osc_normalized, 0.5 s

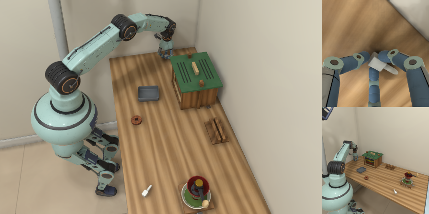R 447 505 27, -4 11 -99, 94 35 0, 19, tips 0 -19 147, 16 5 146, -16 6 146. Base. Camera 436 -863 1164, -1 63 -77, 100 1 -1

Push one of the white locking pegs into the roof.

[0.063, -0.340, 0.541, -0.018, -0.006, -0.074, 0.94, 0.000, 0.000, 0.000, 0.000, 0.000, 0.000, 0.000, 0.000, 0.000, 0.000, 0.000, 0.000]
